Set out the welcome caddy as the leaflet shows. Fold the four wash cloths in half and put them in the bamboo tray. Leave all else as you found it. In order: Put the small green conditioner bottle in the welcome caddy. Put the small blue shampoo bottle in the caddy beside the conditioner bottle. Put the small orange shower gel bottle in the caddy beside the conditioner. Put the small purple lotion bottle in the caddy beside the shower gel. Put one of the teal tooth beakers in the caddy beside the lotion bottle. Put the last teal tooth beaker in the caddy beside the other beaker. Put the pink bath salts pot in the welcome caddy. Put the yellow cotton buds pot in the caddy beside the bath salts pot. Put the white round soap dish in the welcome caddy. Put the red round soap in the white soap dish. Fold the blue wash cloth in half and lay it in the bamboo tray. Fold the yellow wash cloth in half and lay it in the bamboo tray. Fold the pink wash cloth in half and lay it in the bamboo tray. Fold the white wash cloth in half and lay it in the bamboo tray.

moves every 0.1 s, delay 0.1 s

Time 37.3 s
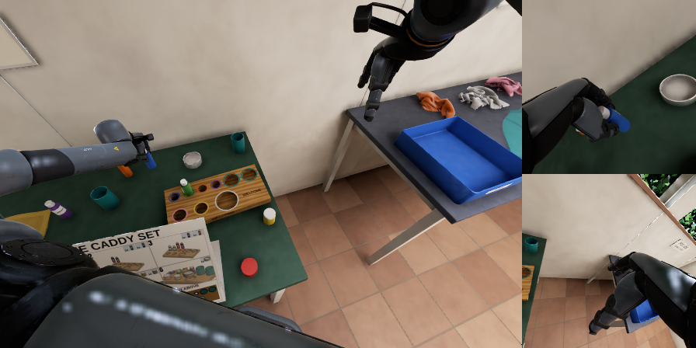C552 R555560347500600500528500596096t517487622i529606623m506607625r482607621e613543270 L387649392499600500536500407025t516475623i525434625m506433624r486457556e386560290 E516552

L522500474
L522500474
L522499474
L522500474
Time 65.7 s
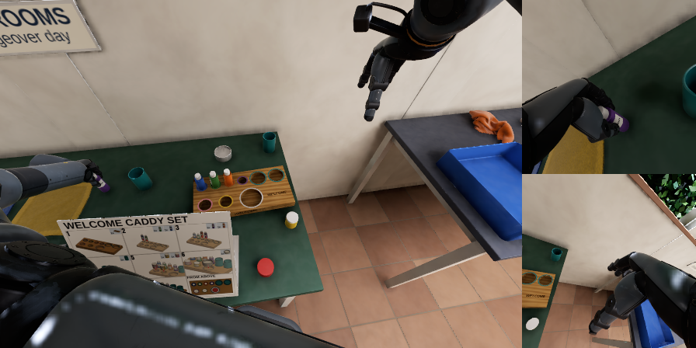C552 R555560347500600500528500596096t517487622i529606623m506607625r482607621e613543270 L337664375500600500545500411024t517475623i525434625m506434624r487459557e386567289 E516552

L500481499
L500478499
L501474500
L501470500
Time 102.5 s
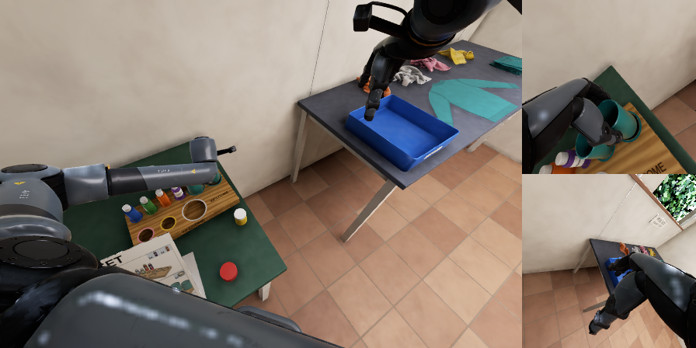C552 R555560347500600500528500596096t517487622i529606623m506607625r482607621e613542270 L450656382500600500549500413053t517489624i527419625m506420625r486458557e399578301 E516552

hold
L500502500
L500504500
L501504500
L500502500
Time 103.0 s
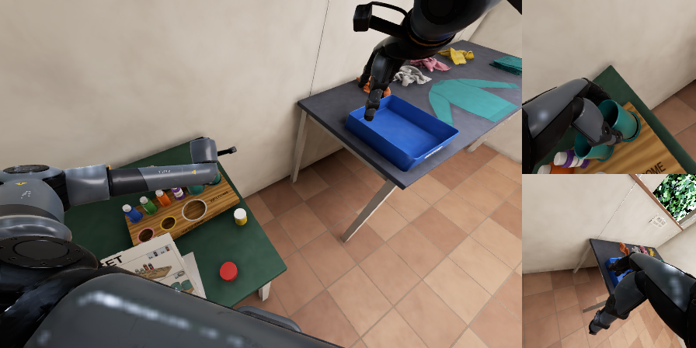C552 R555560347500600500528500596096t517487622i529606623m506607625r482607621e613543270 L450657382500600500549500413053t517489624i527419625m506420625r486458557e399578301 E516552

L500502500
L500504499
L500506499
L500507500
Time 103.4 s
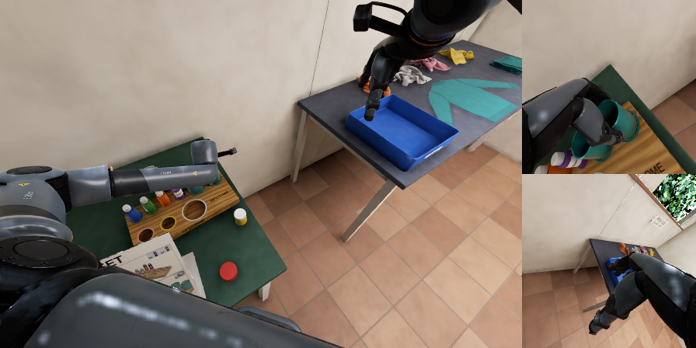C552 R555560347500600500528500596096t517487622i529606623m506607625r482607621e613542270 L450658382500600500549500413053t517489624i527419625m506420625r486458557e399579301 E516552

L500507500
L501506500
L500504500
L500502500
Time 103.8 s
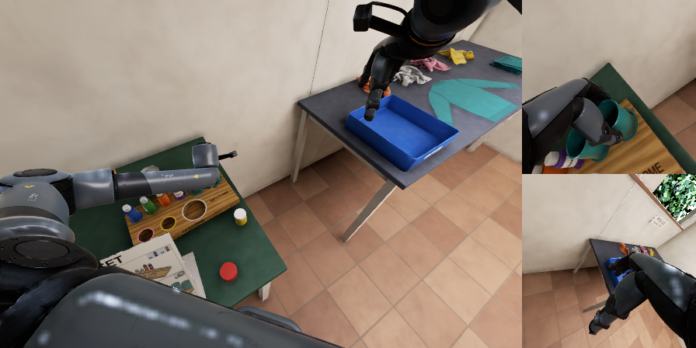C552 R555560347500600500528500596096t517487622i529606623m506607625r482607621e613542270 L450662382500600500549500413053t517489624i527419625m506420625r486458557e401581301 E516552

hold
hold
Lt500494500i500504500m500503500
Lt499500500i500501500m500501500
Lt500501500i500499500m500499500
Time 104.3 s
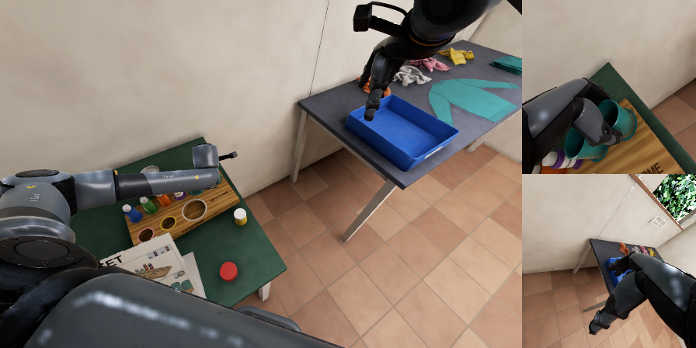C552 R555560347500600500528500596096t517487622i529606623m506607625r482607621e613543270 L450662383500600500549500413054t516490624i527419625m506420625r486458557e401581301 E516552

Lt500501500i500498500m500498500
Lt500501500i500497500m500497500
Lt500502500i500497500m500497500
Lt500508500i501492500m500490500r500501503
Lt501510500i501489500m500488500r500501505
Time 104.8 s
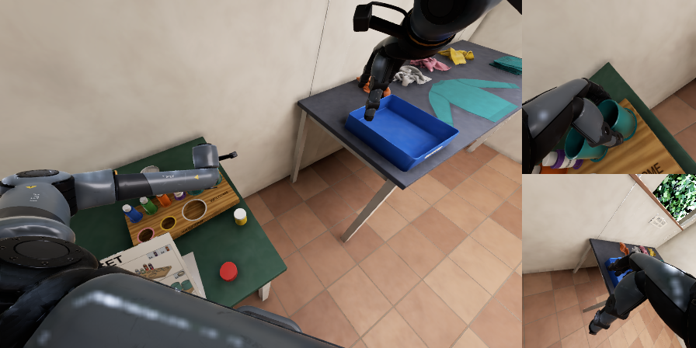C552 R555560347500600500528500596096t517487622i529606623m506607625r482607621e613543270 L450662383500600500549500413060t516493624i527416625m506417625r487458557e401581301 E516552

Lt501507500r500501505
Lr500501505
Li500499500r500501505
hold
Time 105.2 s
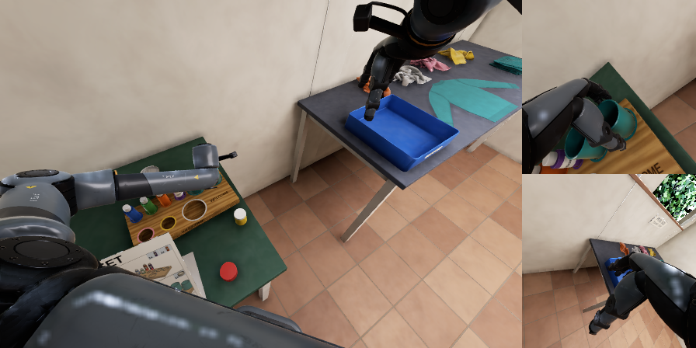C552 R555560347500600500528500596096t517487622i529606623m506607625r482607621e613543270 L450662383500600500549500413079t517501624i528406625m506406625r487460565e401581301 E516552

hold
L500493500t500499500i500501500m500501500
L500484500t500494501i500503501m500503500r500500499e496490502
L500475500t500499500i500501500m500501500r500500501e493484502
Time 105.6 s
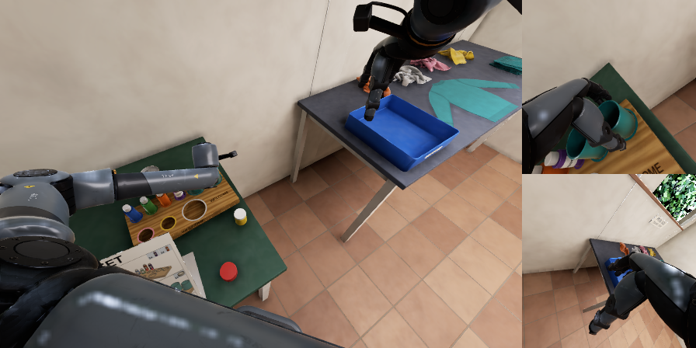C552 R555560347500600500528500596096t517487622i529606623m506607625r482607621e613543270 L450659383500600500549500413077t517500624i528407625m506407625r487460566e400579301 E516552

L500469499t500496500i500502500m500502500r500500499
L500465499t500502500i500498500m500500499r500500501
L500465500t500497500i500501500m500503500r500500499
L500465501t500502500i500500499m500499500r500500501
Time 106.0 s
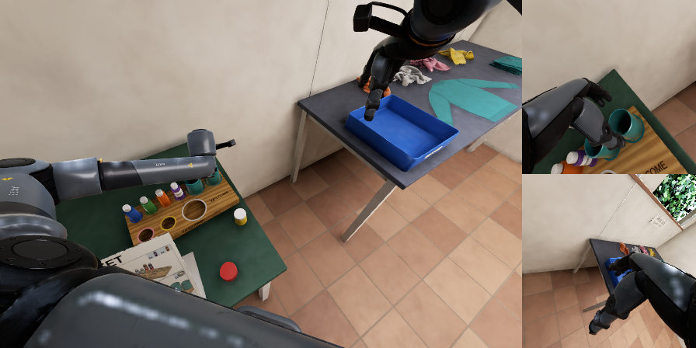C552 R555560347500600500528500596096t517487622i529606623m506607625r482607621e613543270 L450645382500600500549500413074t517498624i528407625m506408624r487460566e396572301 E516552

L500467500t500501499m500499500
L500473500
L500480500
L501489500
